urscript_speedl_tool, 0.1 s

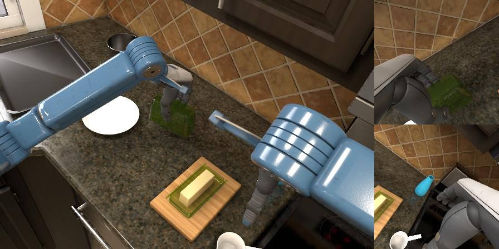R 224 503 329, 0 100 0, 69 0 72, 136, tips 21 -15 175, 30 148 177, 6 149 178, -18 150 173, -40 147 146. L 29 677 726, -1 100 0, -54 0 -84, 54, tips 22 -28 177, 29 -104 178, 5 -104 178, -18 -103 173, -39 -101 155. Camera 1719, 8 71 70, 99 -10 0

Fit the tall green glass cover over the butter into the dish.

speedl(in_tool([0.000, 0.000, 0.000, 0.00, 0.00, 0.00]), a=5) # right
rq_move(0) # right
set_thumb([0.000, 0.000, 0.000]) # right
set_index([0.000, 0.000, 0.000]) # right
set_middle([0.000, 0.000, 0.000]) # right
set_ring([0.000, 0.000, 0.000]) # right
set_little([0.000, 0.000, 0.000]) # right
speedl(in_tool([0.071, 0.055, -0.070, -0.01, 0.00, 0.35]), a=5) # left
rq_move(181) # left
set_thumb([0.000, 0.000, 0.000]) # left
set_index([0.000, 0.000, 0.000]) # left
set_middle([0.000, 0.000, 0.000]) # left
set_ring([0.000, 0.000, 0.000]) # left
set_little([0.000, 0.000, 0.000]) # left
